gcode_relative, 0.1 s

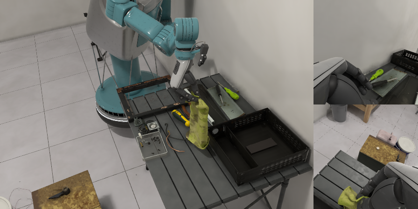R 651 -568 278, 49 15 -86, -62 -62 -47, 0, tips 11 38 125, 21 49 125, 3 53 128. L 474 -91 97, 27 -74 -61, -95 -31 -5, 20, tips 15 -29 124, 21 -64 125, 4 -64 125. Camera 947 -1327 906, -39 68 -62, 90 43 -10

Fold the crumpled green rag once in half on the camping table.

T1 G91 G1 X5.3 Y-2.1 Z-2.8
